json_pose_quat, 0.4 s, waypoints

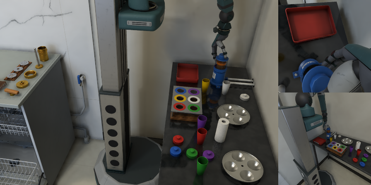R 485 154 1024, 34 -50 -80, -43 67 -60, 67, tips 16 6 125, 22 88 125, 4 89 126. Camera 242 -1271 1766, -13 80 -58, 99 16 0
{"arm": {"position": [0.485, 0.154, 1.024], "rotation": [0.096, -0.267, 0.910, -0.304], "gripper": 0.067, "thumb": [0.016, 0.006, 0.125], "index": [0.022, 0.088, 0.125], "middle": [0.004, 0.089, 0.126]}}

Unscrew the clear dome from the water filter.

{"arm": {"position": [0.483, 0.146, 1.024], "rotation": [0.209, -0.622, 0.715, -0.239], "gripper": 0.052, "thumb": [0.015, 0.014, 0.125], "index": [0.022, 0.082, 0.125], "middle": [0.004, 0.085, 0.126]}}
